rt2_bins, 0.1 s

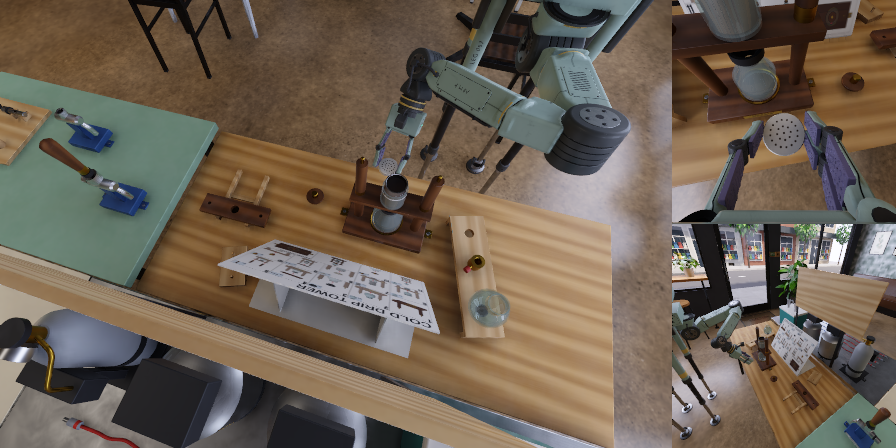R 534 -290 105, 61 -10 -79, -16 -99 0, 51. Base. Camera 1033 -248 843, -36 -15 -92, -32 95 -3

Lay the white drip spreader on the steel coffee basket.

0 129 130 145 128 128 128 168 128 128 128
